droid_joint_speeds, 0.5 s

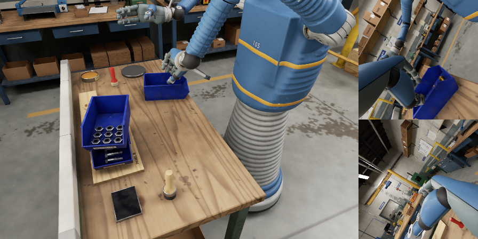R joints 96 91 68 130 -30 37 24, 684 -423 411, 73 68 4, 68 -73 0, 154, tips 26 -17 196, 37 167 198, 7 168 200, -22 169 194. L joints 126 -2 21 106 -92 44 -8, 568 -135 157, 32 -47 -82, 42 85 -32, 45, tips 26 -40 198, 37 -110 200, 7 -110 200, -22 -111 193. Torso joints 384. Camera 945 970 775, -28 -73 -62, -93 36 0

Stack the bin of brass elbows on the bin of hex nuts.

[0.00, 0.00, 0.00, 0.00, 0.00, 0.00, 0.00, 0.00, 0.000, 0.000, 0.000, 0.000, 0.000, 0.000, 0.000, 0.000, 0.000, 0.000, 0.000, 0.000, -0.16, -0.01, -0.02, -0.06, 0.05, 0.00, -0.13, 0.77, 0.000, -0.011, 0.000, 0.000, 0.008, 0.000, 0.000, 0.010, 0.000, 0.000, 0.008, 0.000, 0.000]
